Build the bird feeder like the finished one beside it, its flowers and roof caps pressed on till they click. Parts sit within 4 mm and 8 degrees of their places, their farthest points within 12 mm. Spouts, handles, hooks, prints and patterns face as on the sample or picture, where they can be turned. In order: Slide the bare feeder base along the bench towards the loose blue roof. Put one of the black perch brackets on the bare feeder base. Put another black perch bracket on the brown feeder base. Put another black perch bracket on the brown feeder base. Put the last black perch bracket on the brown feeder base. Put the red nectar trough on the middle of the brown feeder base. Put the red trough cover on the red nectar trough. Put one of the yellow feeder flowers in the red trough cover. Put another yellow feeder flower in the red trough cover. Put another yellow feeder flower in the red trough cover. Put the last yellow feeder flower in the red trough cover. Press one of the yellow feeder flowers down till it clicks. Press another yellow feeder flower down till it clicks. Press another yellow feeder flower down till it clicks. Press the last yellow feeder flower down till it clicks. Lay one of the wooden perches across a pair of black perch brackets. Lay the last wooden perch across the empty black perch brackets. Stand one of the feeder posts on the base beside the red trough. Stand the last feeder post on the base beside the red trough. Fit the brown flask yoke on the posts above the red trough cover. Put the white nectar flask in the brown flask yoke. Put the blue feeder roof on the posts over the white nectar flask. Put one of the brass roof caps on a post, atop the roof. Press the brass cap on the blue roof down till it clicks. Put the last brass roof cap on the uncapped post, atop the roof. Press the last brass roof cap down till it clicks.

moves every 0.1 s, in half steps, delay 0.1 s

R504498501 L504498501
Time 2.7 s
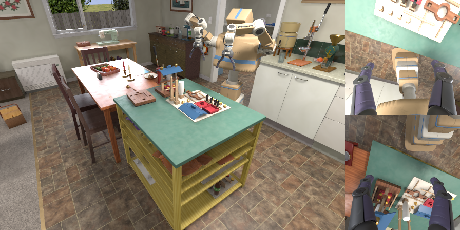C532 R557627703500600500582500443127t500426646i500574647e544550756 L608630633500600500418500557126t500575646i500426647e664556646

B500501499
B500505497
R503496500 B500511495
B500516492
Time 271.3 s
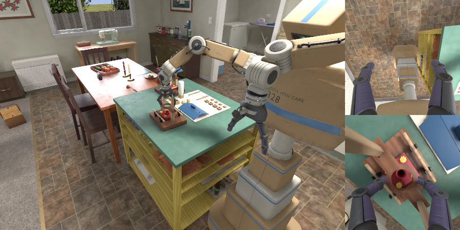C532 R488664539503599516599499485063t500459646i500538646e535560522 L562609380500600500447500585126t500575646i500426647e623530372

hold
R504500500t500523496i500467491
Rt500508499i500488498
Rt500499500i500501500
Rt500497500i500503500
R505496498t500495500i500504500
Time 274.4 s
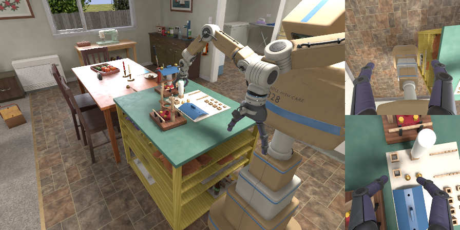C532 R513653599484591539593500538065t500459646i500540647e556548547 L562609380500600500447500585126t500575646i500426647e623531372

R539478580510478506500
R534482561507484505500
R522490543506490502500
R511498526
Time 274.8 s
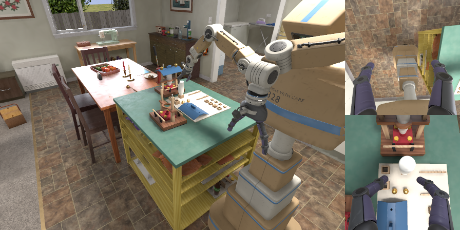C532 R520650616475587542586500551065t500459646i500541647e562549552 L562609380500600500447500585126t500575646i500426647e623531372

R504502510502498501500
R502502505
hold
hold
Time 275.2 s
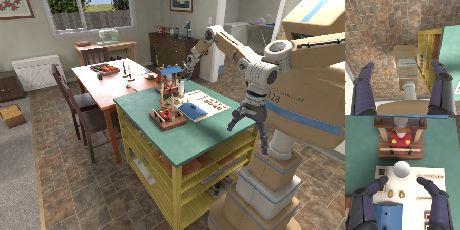C532 R521651620473587542584500554065t500459646i500541647e562551554 L562610380500600500447500585126t500575646i500426647e623531372

hold
R494514509t500505500i500495500
R484530519
R484534524t500505500i500495500
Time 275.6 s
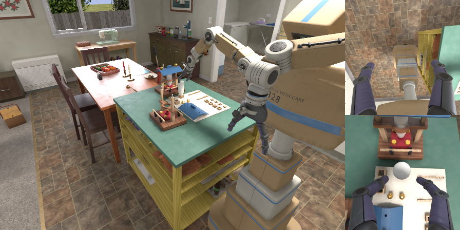C532 R520653621473587542584500554061t500462646i500539647e562553554 L562609380500600500447500585126t500575646i500426647e623531372

R488526519t500505500i500495500
R496516511t500505500i500495500
R500506504t500505500i500495500
Rt500505500i500494500
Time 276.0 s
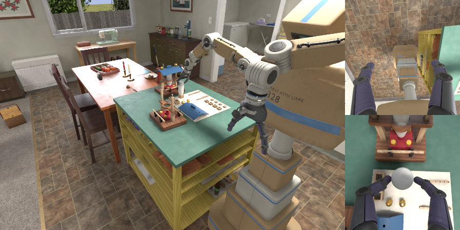C532 R517659625474587542584500554049t500468646i500533647e561562557 L562609380500600500447500585126t500575646i500426647e623531372

Rt500505500i500494500
Rt500501500i500498499
Rt500504499i500492498
Rt500509497i500486496
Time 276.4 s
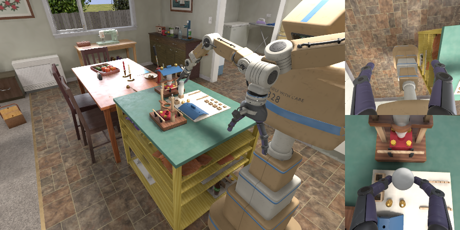C532 R517659625473587542584500554044t500470646i500530647e561562557 L562609380500600500447500585126t500575646i500426647e623531372

R503496499t500512497i500483496
R503494499
R504482500i500483495
R504468500
R503450499t500511497
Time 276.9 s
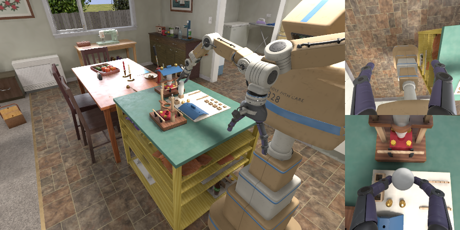C532 R517658625473587542584500553042t500471646i500529646e561562557 L562609380500600500447500585126t500575646i500426647e623531372

R499440491
R489438457
R478446420500502500500
R473452401
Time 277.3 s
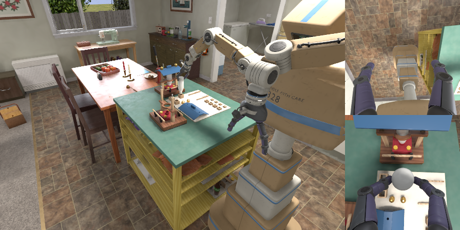C532 R515647622473586542584500554041t500471646i500529646e561552553 L562609380500600500447500585126t500575646i500426647e623531372

R469456393
R469462393498502499500
R468464395
R468464395
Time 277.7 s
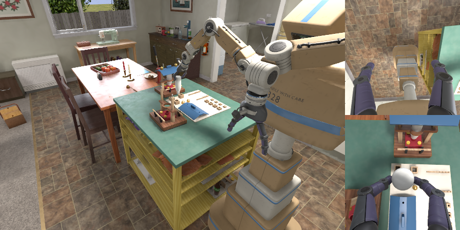C532 R509639601474586543585500552041t500471646i500529646e559539542 L562610380500600500447500585126t500575646i500426647e623531372

R467466392e491472453
R469468393498502499500e500480472
R467466392e501490486
R468468395e495498491
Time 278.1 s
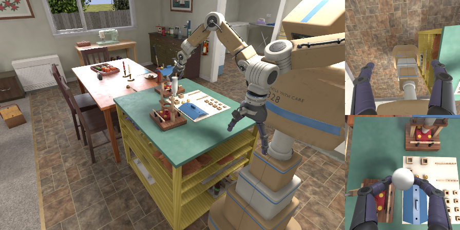C532 R501632578474587543586500552041t500471646i500529646e558532533 L562610380500600500447500585126t500575646i500426647e623531372

R469470393500502500500e485506488
R468472395e474512483
R468474395e468516479
R472480407e466520476
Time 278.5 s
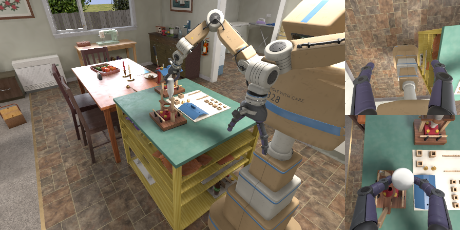C532 R494626556475586543586500551041t500471646i500529646e556532530 L562609380500600500447500585126t500575646i500426647e623531372

R480490425e468522477
R488498450e472520483
R494504472e478518491
R500506489499502502500e485516500
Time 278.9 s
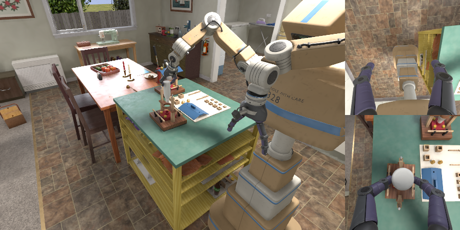C532 R489624540475587544586499550041t500471646i500529646e551535526 L562609380500600500447500585126t500575646i500426647e623531372

R503504497e490514503
Re493510502
hold
hold
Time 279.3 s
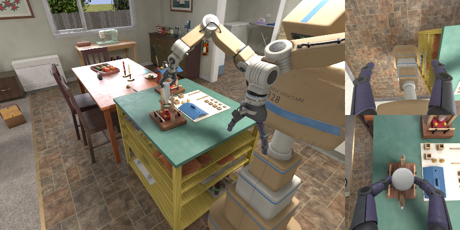C532 R488626539475587544587500549041t500471646i500529646e549537527 L562610380500600500447500585126t500575646i500426647e623531372

hold
R504510500
R505526498
R505542498501498503500
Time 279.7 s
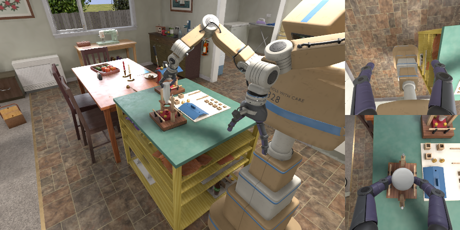C532 R488627539475587543587500550041t500471646i500529646e549538527 L562609380500600500447500585126t500575646i500426647e623530372

R505552498503498503500
R505552498503500503500
R505544498
R503530497
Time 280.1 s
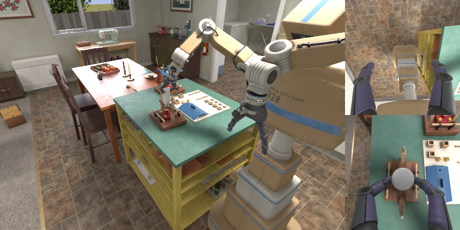C532 R489638538474585545587501550041t500471646i500529646e545543526 L562609380500600500447500585126t500575646i500426647e623530372

R503518499
R504506500
hold
hold
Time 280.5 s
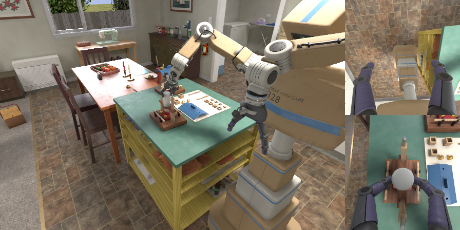C532 R489643538473585545587501550041t500471646i500529646e543546526 L562609380500600500447500585126t500575646i500426647e623530372

hold
R503498499
R503502499
R503506499
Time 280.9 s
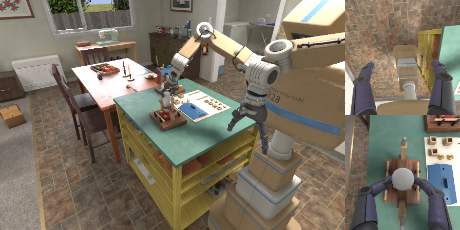C532 R489643538473585545587501550041t500471646i500529646e543546526 L562609380500600500447500585126t500575646i500426647e623530372

R504508500
R504508500
R504508501
R504506501498500499500
